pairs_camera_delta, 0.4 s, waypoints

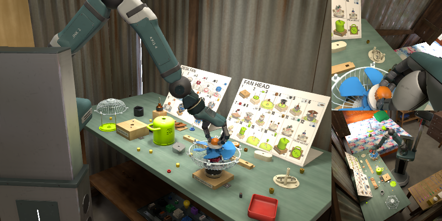R 177 103 1067, 9 84 53, 93 12 -35, 18, tips 10 30 123, 21 62 124, 4 64 124. Base. Camera 615, 0 -94 -33

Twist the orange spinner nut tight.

position x=-1 y=+1 z=-1 rotation rx=+0.0 ry=+0.2 rz=+0.3 grip=-13 thumb thumb_x=+0 thumb_y=-1 thumb_z=+0 index index_x=+0 index_y=+1 index_z=+0 middle middle_x=+0 middle_y=+1 middle_z=+0 | base forward=+0 left=+0 turn_left=-0.1
